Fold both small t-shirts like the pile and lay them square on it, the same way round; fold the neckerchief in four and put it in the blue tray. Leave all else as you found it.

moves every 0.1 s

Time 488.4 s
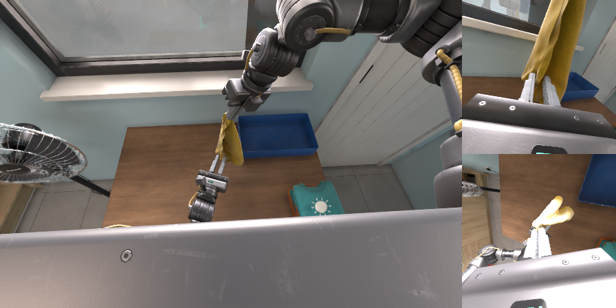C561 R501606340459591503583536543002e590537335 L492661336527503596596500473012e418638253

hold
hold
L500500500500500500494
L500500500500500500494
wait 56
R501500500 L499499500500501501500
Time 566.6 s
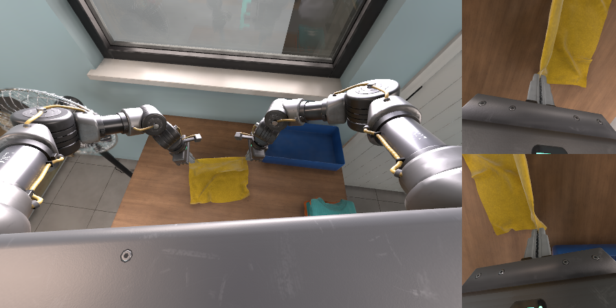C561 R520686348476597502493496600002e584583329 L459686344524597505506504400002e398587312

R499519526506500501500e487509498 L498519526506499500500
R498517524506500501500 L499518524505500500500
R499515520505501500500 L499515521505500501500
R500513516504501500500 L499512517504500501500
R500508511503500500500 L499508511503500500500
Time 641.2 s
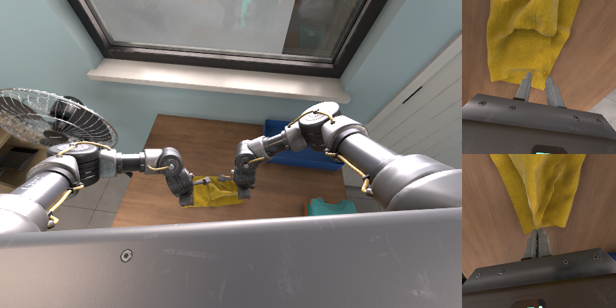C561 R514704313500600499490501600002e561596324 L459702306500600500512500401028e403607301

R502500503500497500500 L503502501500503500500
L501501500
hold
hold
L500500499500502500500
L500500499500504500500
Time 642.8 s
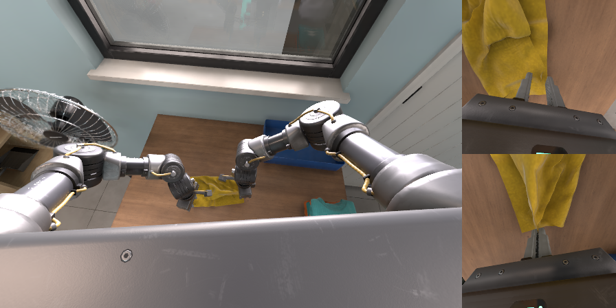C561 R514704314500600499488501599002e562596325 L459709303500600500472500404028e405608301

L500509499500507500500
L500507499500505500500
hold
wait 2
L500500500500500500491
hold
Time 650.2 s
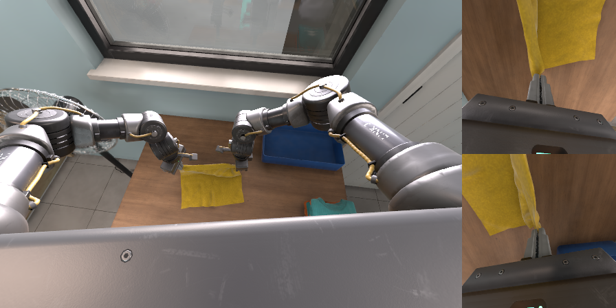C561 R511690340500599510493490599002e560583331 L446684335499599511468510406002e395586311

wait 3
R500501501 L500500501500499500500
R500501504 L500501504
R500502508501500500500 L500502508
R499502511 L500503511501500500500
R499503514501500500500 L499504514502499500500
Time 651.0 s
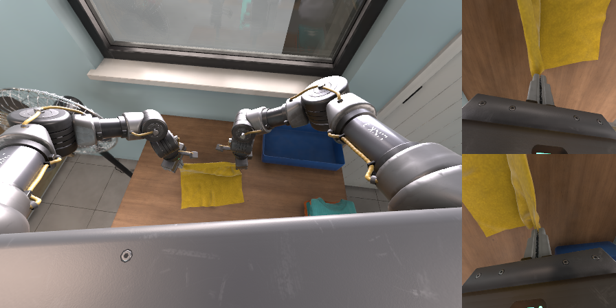C561 R511691343500599511494489599002e559583331 L446685338499599511468510406002e396586311

R499504516501500500500 L498505516
R499504518502500500500 L498505518502499500500
R499504518502500501500 L498504518502499500500
R499503516502500501500 L499503515502498500500
R499502512502500500500 L499502512502498500500
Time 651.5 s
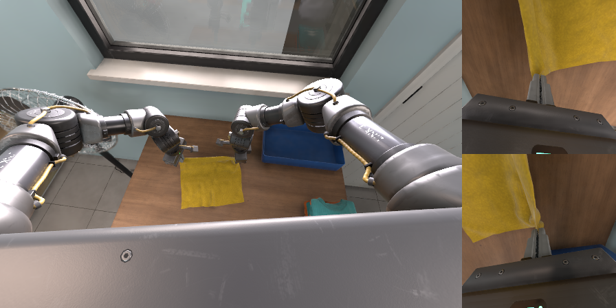C561 R511693351499599513494487599002e557584330 L445687345499599513470512405002e399587312

R500500506502500500500
R500499500 L499499501
R501495493500500500500 L500496493
R501492486498500500500 L501492487499501500500
R501490481 L502490481498502500500
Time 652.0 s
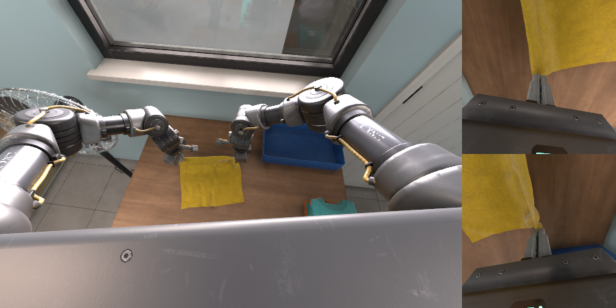C561 R511691351499599514494486599002e558583331 L445686345499599514471513405002e398587312

R501490478498500500500 L502490477497502500500
R502492477498500500500e505494503 L501492476497501500500
R502495478497500500500 L501495477498502500500
R501499479 L502499479498503500500
R500501481498500500500 L502501479498503500500e498500499
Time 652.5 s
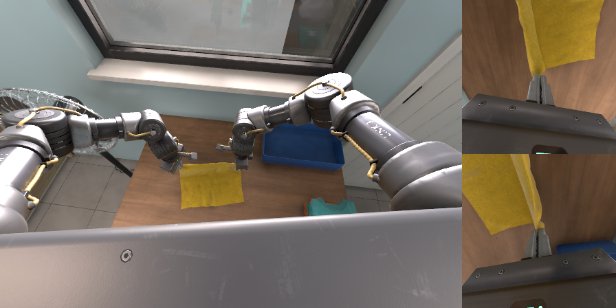C561 R511688340499599511494489599002e561582332 L446683334500599510467510406002e395586310

R501502482498500499500 L502502480498504500500
R501502482 L502503480499504500500
R501503482498500500500 L502504479499504501500
R501504483 L502504479498504501500
R501504484499500500500 L502505481498504500500
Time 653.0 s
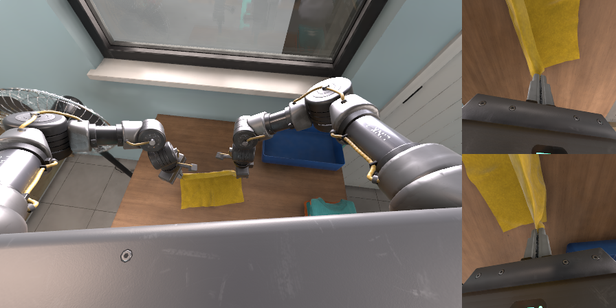C561 R512689331499600508494492599002e562584331 L447684324499600508461507408002e394588309

R501504485499500500500 L502506482498504500500
R501506485498500500500 L501507482499505500500
R501507486498499500500 L502509482499505500500
R502509487 L501511483499505500500
R502509488499499500500 L502512483498504500500
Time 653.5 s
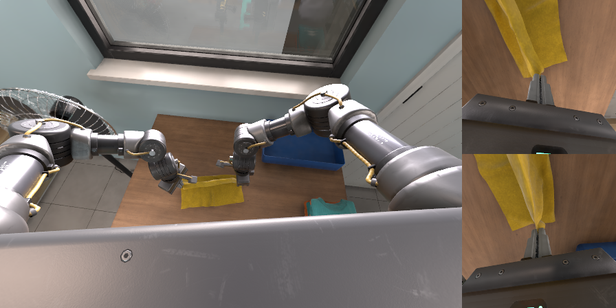C561 R512692324499600506493494600002e562588329 L448688316500600506455505411002e393592307

R501511488 L502513484498504500500
R501511488498500500500 L502514485499505500500
R501511489498499500500 L501515486499505500500
R501511490e496506496 L501514486499505500500
R500511491499499500500 L501514488498504500500
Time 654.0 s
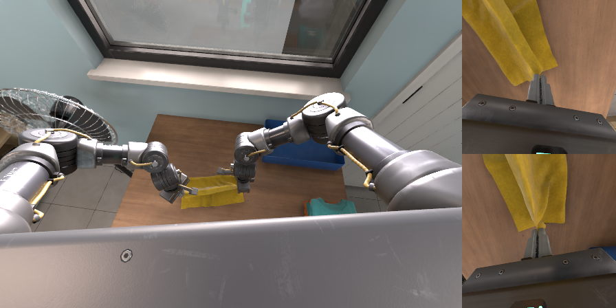C561 R513698318499600503492497600002e562592327 L449696307500600503447502415002e394597304

R500510492498499500500 L501513490498504500500
R500509493 L501512491499504500500
R500508495 L501510493499503500500
R500506496499499500500 L500509494499502500500
R500505497 L500507495499502500500
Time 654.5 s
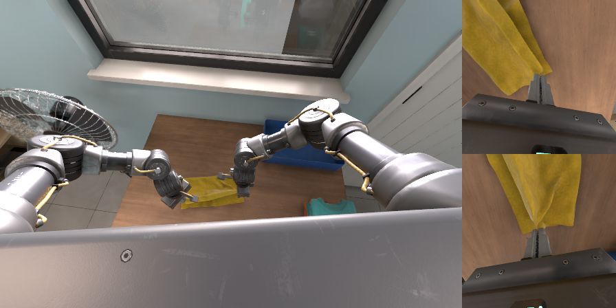C561 R513703315499600501490499600002e561595325 L449702303500600500442500418002e395600302

R500504498 L500505497
L501503499500501500500
hold
hold
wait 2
R500501499 L500501499
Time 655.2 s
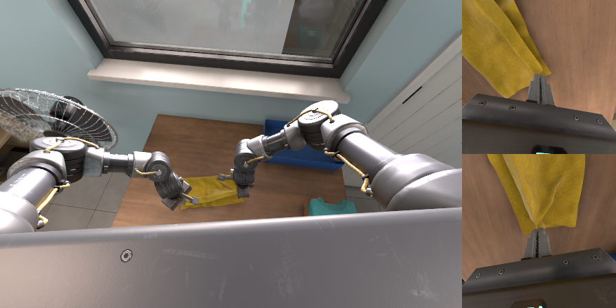C561 R513704314499600500490499600002e561596325 L450703302500600500441500419002e396601301

R501503499 L500502498500501500500
R501504498500500499500 L499504497500502500500
R501505498 L499506496500502500500e502501501
R500506497 L499507496500502500500
R500507498 L500507496500502500500
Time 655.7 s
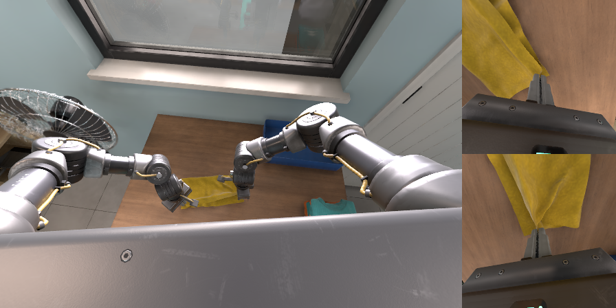C561 R513706314500600500490500600002e560597324 L449706301500600500439500421002e397602301

R500507498499500500500 L500507497500502500500
R500507498 L500508497
R500507499 L499508497500501500500
R500507499 L499508497500501500500
R500506499 L499506498500501500500
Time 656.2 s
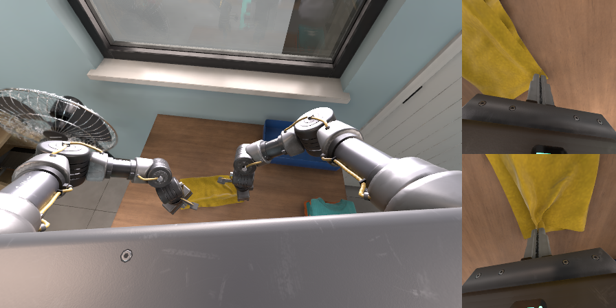C561 R513710313500600499490501600002e559600322 L449710300500600500437500422002e397604300

R500505499 L500504498500501500500
hold
hold
L500500500
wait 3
R500502499
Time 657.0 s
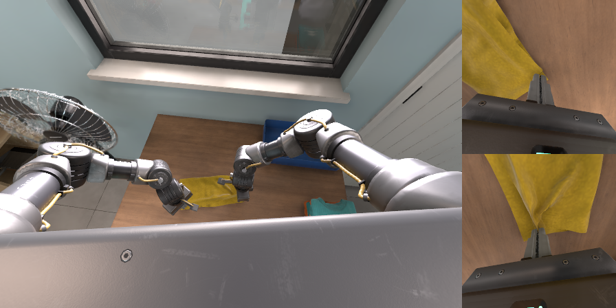C561 R513711313500600500490501600002e559601321 L449711299500600500437500423002e397604299

R500504499
R500504498
hold
R501502499
R501502499500500500510
R501501497
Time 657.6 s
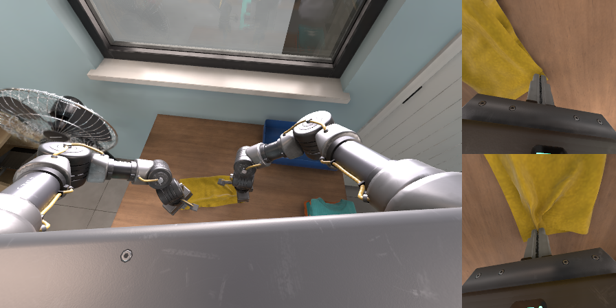C561 R513712312500600500490500600002e559601321 L449711299500600500437500423002e397604300

R501501496500500500513
R501501497
R501501497500500500504
R501501496
R501501496500500499504
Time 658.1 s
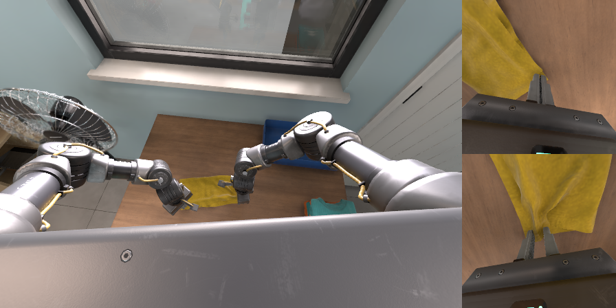C561 R513712311500600500490500600019e560602321 L449711299500600500437500423002e397604299

R501501497
R500501497500500500504
R500501496
R501501497
hold
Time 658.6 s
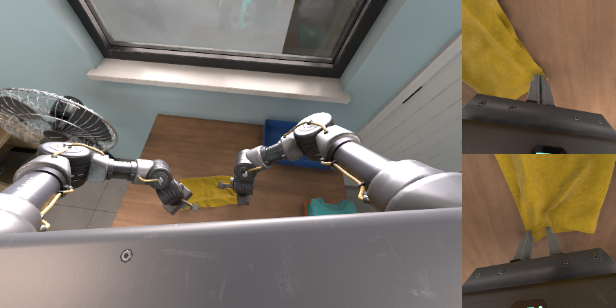C561 R513712309500600500490500600028e560602320 L449711299500600500437500423002e397604300

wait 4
R501500500
L500500500500500500510
R500499500 L500501500500500500505
L500501500500500500506
R500498500
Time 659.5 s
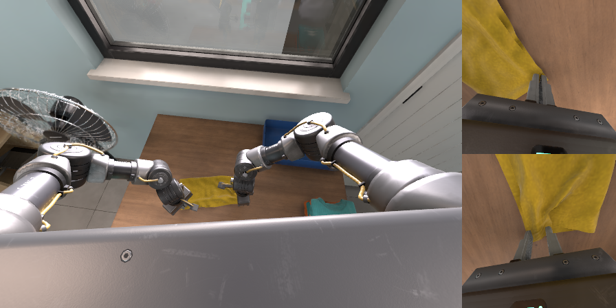C561 R513712309500600500490500600028e560602320 L449711299500600500437500423003e397605299

R500497500 L499500499500500500506
R500496500
R500496500 L499501498500500500504
R500495500 L499501498
R500495500 L498501497
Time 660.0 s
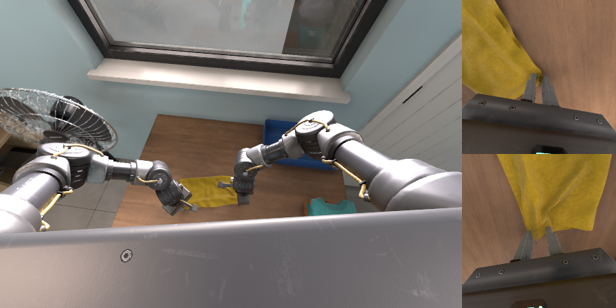C561 R513709309500600500490500599027e560601321 L448711299500600500437500423013e397605299

R500493500 L497500497
R501492500 L497500496
R501491500 L496499494
R501490500 L496500493500500500503
R502489500 L495500493
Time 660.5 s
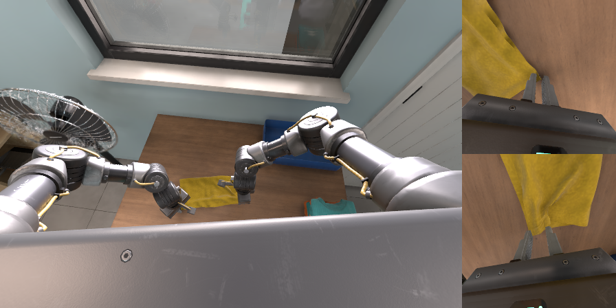C561 R514705309500600500490500600027e561599323 L447711296500600500437500423013e395605298

R503489499500501500500 L495500494500500500504
R503489500500503500500 L495499497500498500500
R504490501499505500500 L496497499500495500500
R508490503499507499500 L496495501500492500500
R511490505500509500503 L497492502500490500503
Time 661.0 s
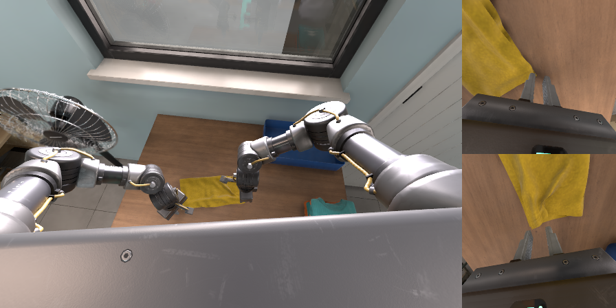C561 R516700309501600499498501600027e565596325 L444710295500600500443500418020e392604296

R513490506500510500500 L497491502500489500500
R515491506500510500500 L497490502500489500500
R514493505500510500500e514493503 L498492502500488500500
R513494505500510500500 L499494502500486500500
R512495505499511500500 L500495502500484500500
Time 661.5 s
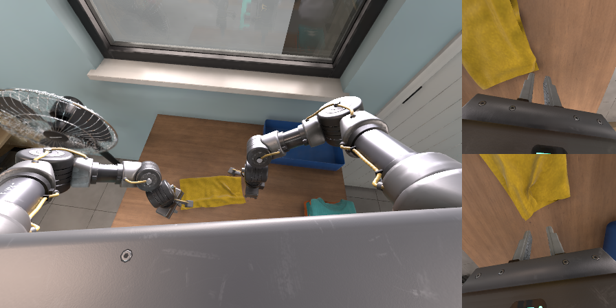C561 R523696312500600500516500599030e573593326 L443706296500600500462500407020e389603295

R511496504499511500500 L500495503500482500503
R511496504500510500500 L501495504500481500500
R512496503500510500500 L501496504500481500500
R512496503500511500500 L501496505500482500500e501500501
R511497503500511500500 L501496506500482500500e501499502
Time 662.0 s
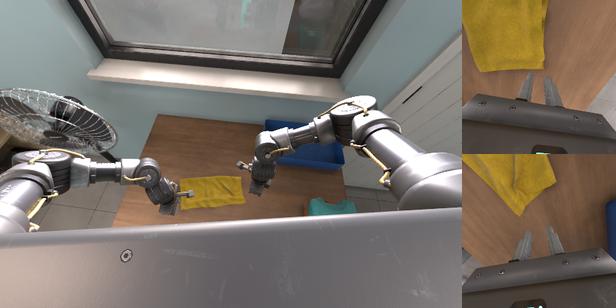C561 R529694314500600499534501594030e580592326 L443704298500600500494500400023e388604294

R511497503500510500500 L501496508500481500500
R511497503500510500500 L501497507500481500500
R511497503500511500500 L501497507500481500500
R511497503500511500500 L501497507500481500503
R511498503500510500500 L501498508500482500500
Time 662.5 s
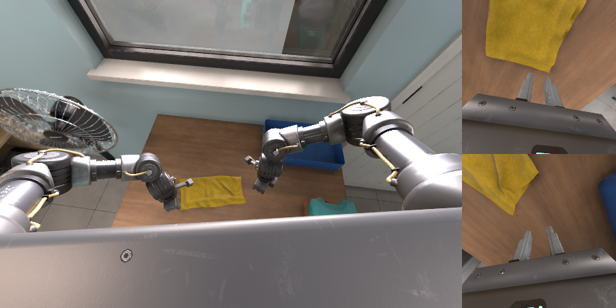C561 R534692316500600499551501586030e586592325 L444702302500600500527500404023e389604294

R512498503500510500500 L501498507500482500500
R511498503500511500500 L501498507500481500500
R511498503500511500500 L501499507500481500500
R510498502500510500500e509497499 L501499507500482500500
R510499503500510500500 L501499506500482500500
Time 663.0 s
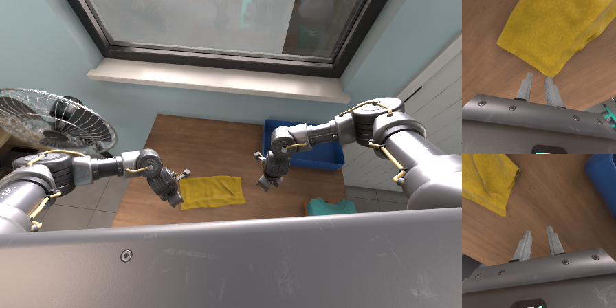C561 R540691317500600499566501575030e593591324 L444701306500600500557500418026e389605293

R510499503500511500500 L501500506500481500500
R510499503500511500500 L501500505500481500500e503501501
R511499503500511500500 L502500505500481500500
R510499503500511500500 L502500505500481500500
R510499502500511500500 L502500505500481500500
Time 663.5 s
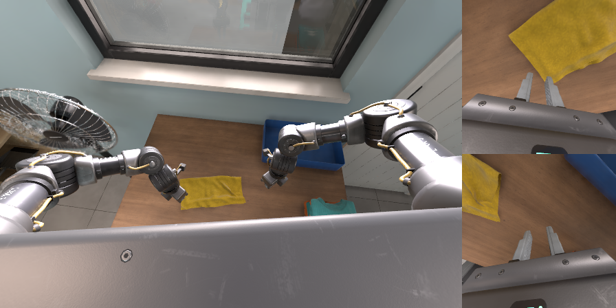C561 R545691319499600499579501561030e598590322 L445701308500600500581500441026e390606293

R510498503500511500500 L502500505500481500500
R510499503500511500500 L502500505500481500500
R510499503500511500500 L502500506500481500500
R510499502500511500500 L503501505500482500500
R509499502500511500500 L503501505500482500503
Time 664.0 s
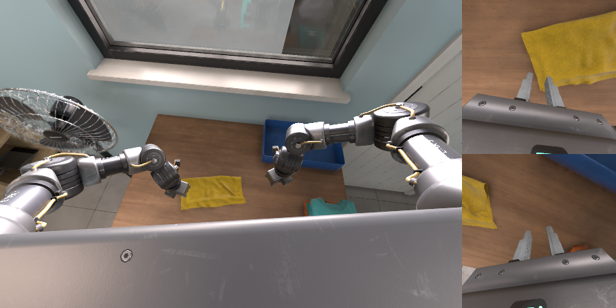C561 R550690321499600499590501544030e603590320 L446702311500600500596500471026e392608292

R509500502500511500500 L503501504500483500500
R508500502500510500503 L503500504500483500500
R508500502500509500500 L502501504500485500500
R507499502500508500500e504496500 L502501504500486500500
R505499502500507500500e503496500 L502501503500488500500
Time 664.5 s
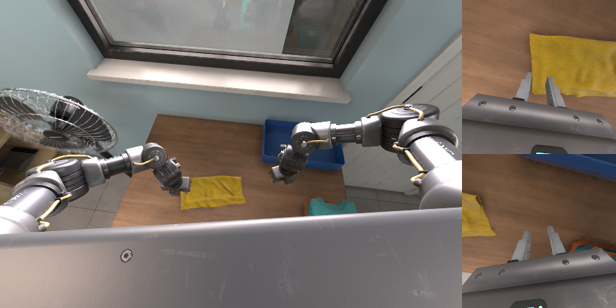C561 R554690322499600499596501529033e607589318 L447702313500600500600500498029e394611291

R504499502500506500500 L502501502500489500500
R504500501500505500500 L502501502500491500500
R504500501500505500500 L501501502500492500500
R504500501500504500500 L501500502500494500500
R503500501500503500500 L501500501500495500500e501499503
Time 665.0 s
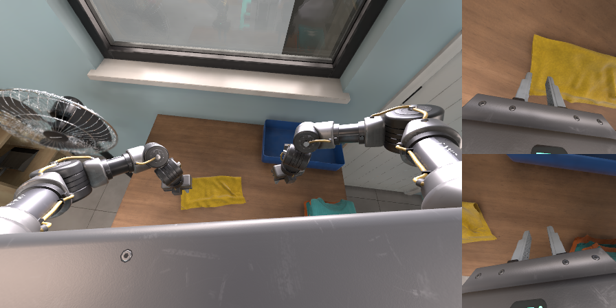C561 R556690322499600499598501521033e609589318 L448703314500600500599500512029e395612290

L501500501500497500500
R500500500500501500500 L500500501500498500500
L500500500
hold
hold
L500503500
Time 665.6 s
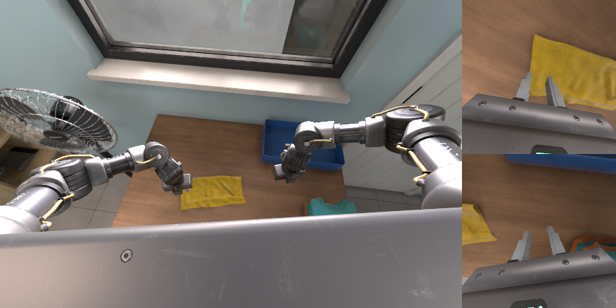C561 R556690322499600499598501520033e609589317 L448703314500600500599500515029e395611291

L500507500500499500500
L500510500500498500500
L500512500501498500500
L500513501
L500513500500499500500
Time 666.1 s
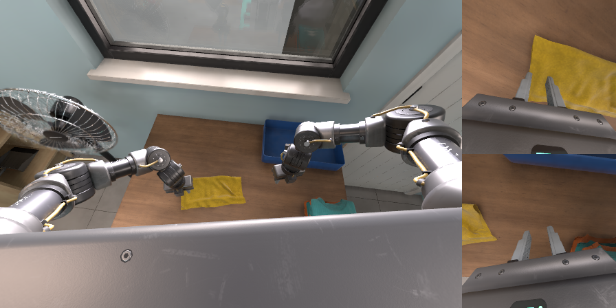C561 R556690322499600499598501520033e609589317 L448708315500600500599500517029e397613290

L501511500500499500500
L501508500
L500504500
hold
hold
L500500500
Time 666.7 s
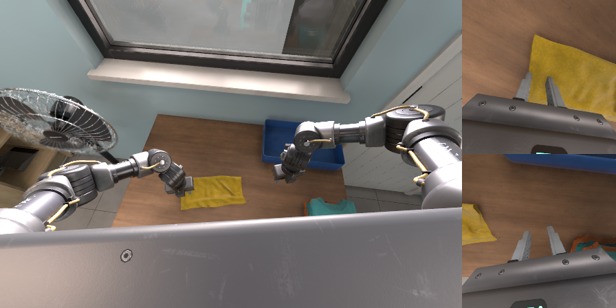C561 R556690322499600499598501520033e609589317 L449711314500600500598500518029e398615289

L500502500
L500503500
L500503500
L500503500500500500497
L500504500500500500509
